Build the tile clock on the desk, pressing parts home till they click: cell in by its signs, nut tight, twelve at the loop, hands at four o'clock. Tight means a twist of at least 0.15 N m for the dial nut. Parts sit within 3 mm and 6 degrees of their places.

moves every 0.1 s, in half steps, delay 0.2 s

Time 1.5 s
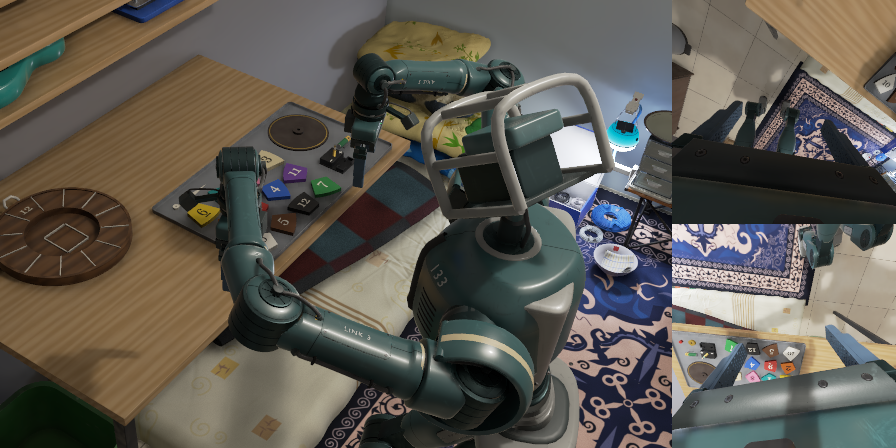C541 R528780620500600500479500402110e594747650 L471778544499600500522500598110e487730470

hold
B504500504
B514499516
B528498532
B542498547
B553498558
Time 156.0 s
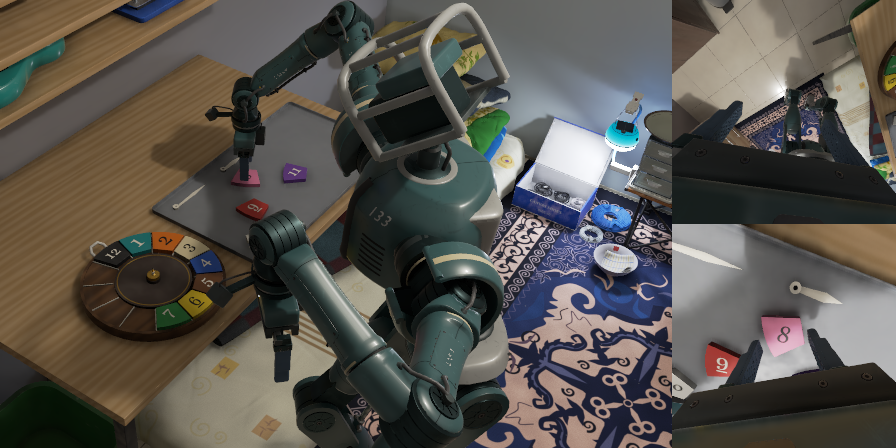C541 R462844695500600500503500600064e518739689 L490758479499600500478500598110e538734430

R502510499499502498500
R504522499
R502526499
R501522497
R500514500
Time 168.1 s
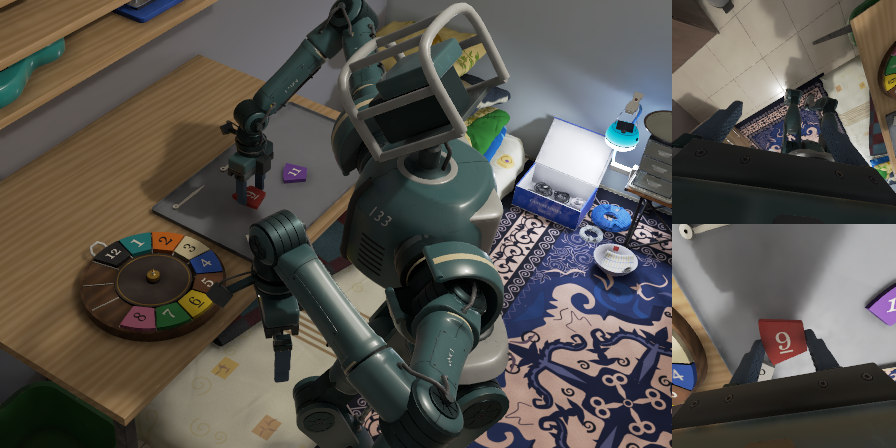C541 R467836663500600501553499585057e520735688 L490758479499600500478500598110e538734430

R434492407
R427500401500502500500
R426502399e424656468
R428502399500502500500e415640444
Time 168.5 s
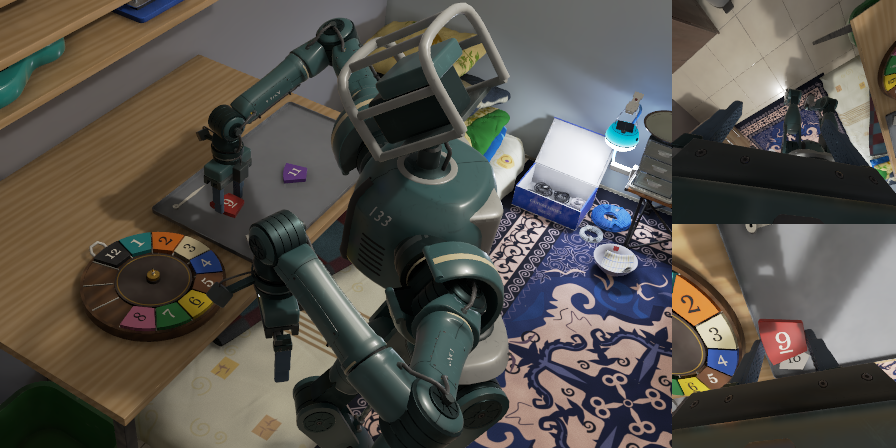C541 R455832646501600500553499584057e513750689 L490758479499600500478500598110e538734430

R428500397e411616426
R430502398e411590416
R428502399500500500500
R428500399
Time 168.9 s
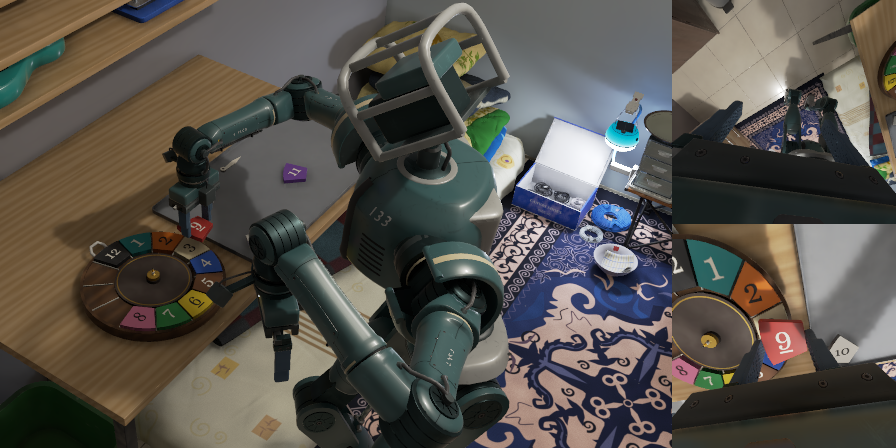C541 R439832625501600500555499584057e496779679 L490758479499600500478500598110e538734430

R428500399
R428502399501502502500
R428502399
R428500399
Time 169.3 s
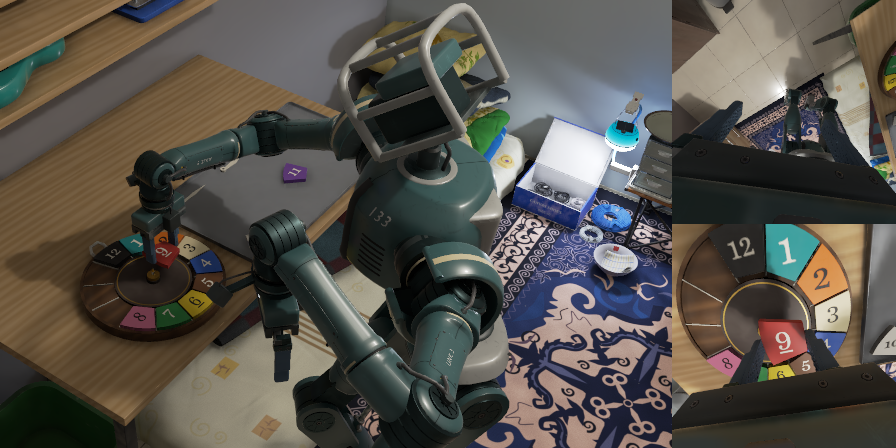C541 R424832604502600500555499584057e478790658 L489758479499600500478500598110e538734430

R432502403
R441514415
R453528436
R472540465498502501500
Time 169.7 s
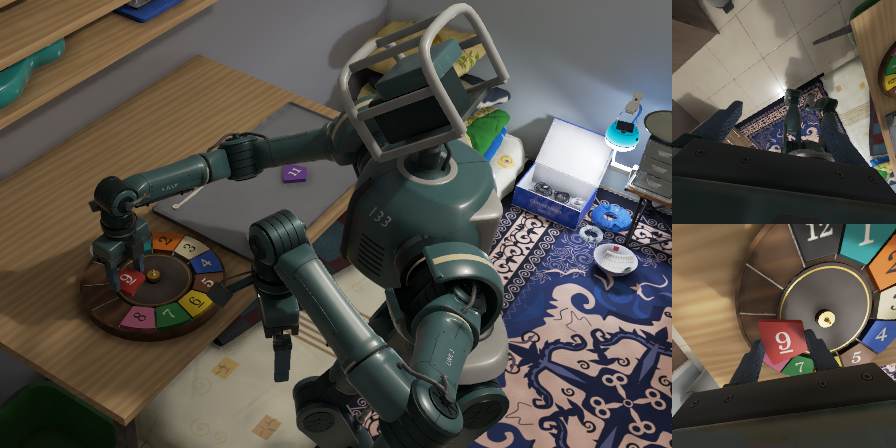C541 R410832583502600501556498583057e465789635 L489758479499600500478500598110e538734430

R490544489
R500534500
R501518502
hold
